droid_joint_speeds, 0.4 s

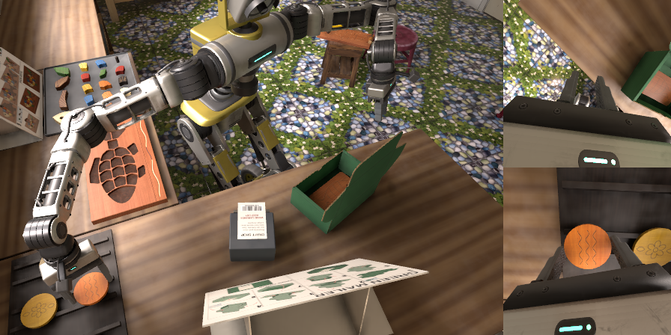R joints 114 113 -111 71 87 -77 -33, 215 -712 53, 21 -4 -98, -15 -99 0, 78. L joints 94 56 -87 120 -99 90 -107, 429 219 152, 25 4 -97, 17 -99 0, 30. Torso joints 283. Base. Camera 703 -662 867, -44 46 -77, 72 70 0

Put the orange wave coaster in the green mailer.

[-0.03, 0.06, 0.41, 0.50, -0.14, -0.40, 0.41, 0.38, 0.01, 0.00, 0.00, 0.00, 0.01, 0.01, 0.00, 0.73, -0.004, 0.000, 0.000, 0.000]
